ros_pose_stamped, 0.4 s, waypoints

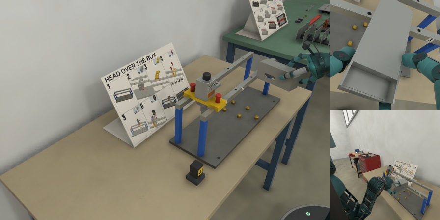R 65 -412 256, 4 -76 -65, -100 0 -6, 63, tips 0 -52 155, 29 17 155, -29 17 155. Base. Camera 1034 97 807, -47 -65 -59, -81 59 0
pose: {position: {x: 0.0647, y: -0.4123, z: 0.2563}, orientation: {x: 0.633, y: -0.650, z: 0.314, w: 0.278}}
gripper: {position: 0.0630}
thumb: {thumb_x: 0.0000, thumb_y: -0.0520, thumb_z: 0.1548}
index: {index_x: 0.0291, index_y: 0.0168, index_z: 0.1555}
middle: {middle_x: -0.0293, middle_y: 0.0169, middle_z: 0.1551}
base: {forward: 0.0000, left: 0.0000, turn_left: 0.000}

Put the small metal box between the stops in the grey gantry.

pose: {position: {x: 0.0683, y: -0.4038, z: 0.1707}, orientation: {x: 0.670, y: -0.624, z: 0.305, w: 0.263}}
gripper: {position: 0.0485}
thumb: {thumb_x: 0.0000, thumb_y: -0.0276, thumb_z: 0.1509}
index: {index_x: 0.0199, index_y: 0.0112, index_z: 0.1526}
middle: {middle_x: -0.0199, middle_y: 0.0112, middle_z: 0.1526}
